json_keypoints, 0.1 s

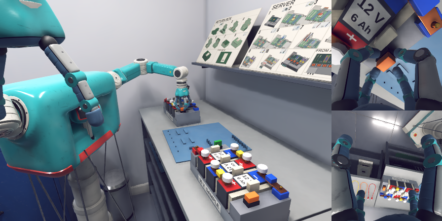R 387 -418 1275, -1 0 -100, 0 100 0, 126, tips 0 -73 123, 72 0 123, 0 72 123, -72 0 123. L 374 508 974, 2 0 -100, 85 52 2, 37, tips 0 25 122, 24 0 122, 0 -25 122, -24 0 122. Base. Camera 587 -578 1341, -27 91 -32, 96 26 -7
{"right": {"points": [388.2, -418.8, 1395.2, 387.1, -491.5, 1275.0, 387.8, -345.4, 1275.3], "thumb": [0.0, -72.6, 123.2], "index": [72.4, 0.0, 123.3], "middle": [0.0, 72.4, 123.3], "ring": [-72.4, 0.0, 123.3]}, "left": {"points": [371.1, 508.0, 1093.9, 398.1, 523.0, 974.5, 349.8, 493.4, 973.3], "thumb": [0.0, 24.6, 122.3], "index": [23.6, 0.0, 122.5], "middle": [0.0, -25.4, 122.5], "ring": [-23.6, 0.0, 122.4]}, "base": [0.0, 0.0, 0.000]}

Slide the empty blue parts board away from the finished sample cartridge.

{"right": {"points": [388.3, -418.7, 1395.1, 387.2, -491.5, 1274.9, 387.9, -345.4, 1275.2], "index": [72.3, 0.0, 123.3], "middle": [0.0, 72.3, 123.3], "ring": [-72.3, 0.0, 123.3]}, "left": {"points": [371.2, 507.6, 1095.1, 398.0, 522.5, 975.7, 349.9, 493.1, 974.5], "thumb": [0.0, 24.6, 123.1], "index": [25.9, 0.0, 122.6], "middle": [0.0, -25.0, 123.4], "ring": [-25.1, 0.0, 122.6]}, "base": [-0.1, 0.0, 0.000]}
